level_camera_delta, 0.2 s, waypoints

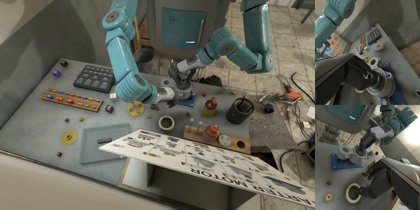R 5 536 322, 0 100 0, 92 0 40, 35, tips 15 22 124, 21 72 125, 4 72 125. L 97 530 451, -3 100 -2, 100 3 9, 14, tips 14 -32 124, 24 -60 125, 6 -62 125. Base. Camera 668, -3 85 52, 100 4 0

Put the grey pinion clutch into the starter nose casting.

R500500500500500500501t500500500i500500500m500500500 L500503500500500500486t503475490i497514495m500513494
